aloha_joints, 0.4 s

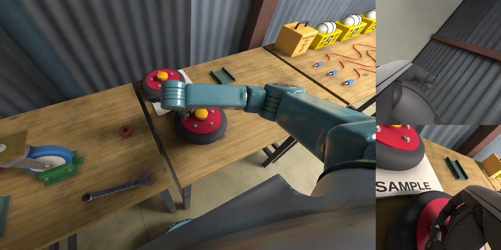R joints 63 31 -73 105 28 -113 115, 493 -201 55, -1 0 -100, 57 -82 0, 1, tips 19 36 106, 19 59 108, 6 43 71. L joints 32 99 20 133 34 -80 145, 434 439 631, 100 -9 2, -8 -96 -26, 96, tips 15 12 123, 21 -106 124, 4 -106 125. Torso joints 308. Base. Head -25 54. Camera 134 -31 534, 53 -25 -81, -42 -91 0
[0.567, 1.730, 0.353, 2.320, 0.597, -1.389, 2.530, 1.00, 0.015, 0.012, 0.123, 0.021, -0.106, 0.124, 0.004, -0.106, 0.125, 1.094, 0.543, -1.273, 1.827, 0.496, -1.980, 2.004, 0.01, 0.019, 0.036, 0.106, 0.019, 0.059, 0.108, 0.006, 0.043, 0.071, 0.308, 0.000, 0.000, 0.000, -0.438, 0.941]

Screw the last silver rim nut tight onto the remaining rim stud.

[0.567, 1.726, 0.351, 2.320, 0.594, -1.389, 2.529, 1.00, 0.015, 0.012, 0.123, 0.021, -0.106, 0.124, 0.004, -0.106, 0.125, 1.141, 0.806, -1.380, 2.015, 0.499, -1.452, 1.463, 0.05, 0.018, 0.033, 0.106, 0.019, 0.062, 0.108, 0.006, 0.043, 0.072, 0.309, 0.000, 0.000, 0.000, -0.438, 0.941]
